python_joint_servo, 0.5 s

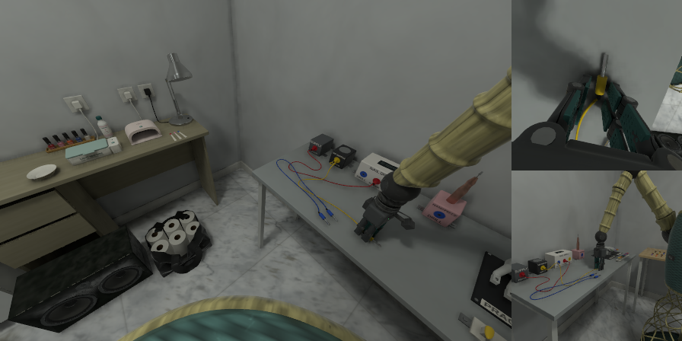R joints 144 4 1 126 -12 -18 142, 589 -235 19, 1 0 -100, -73 68 0, 28. Torso joints 547. Base. Camera 130 26 604, 72 24 -65, 32 -95 0
arm.servo_j([2.518, 0.070, 0.013, 2.202, -0.207, -0.315, 2.486])
arm.gripper.move(0.028)
torso.move(0.547)
base.move(0.000, 0.000, 0.000)

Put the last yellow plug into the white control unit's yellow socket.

arm.servo_j([2.514, 0.069, 0.014, 2.201, -0.207, -0.312, 2.485])
arm.gripper.move(0.000)
